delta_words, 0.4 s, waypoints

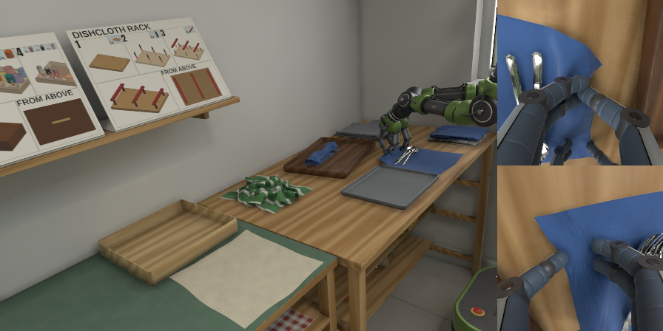R 607 617 1688, 2 100 -2, 70 -3 -71, 26, tips 0 -22 146, 12 21 147, -12 21 146. L 522 588 1581, -10 99 9, -69 -13 71, 0, tips 0 6 145, 12 0 146, -12 -5 147. Base. Camera 635, -4 35 94, 99 12 0

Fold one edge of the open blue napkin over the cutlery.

R down 4 close 1t500501500i500500500m500499500 L right 0t500484492i500510495m500514493 B500500500
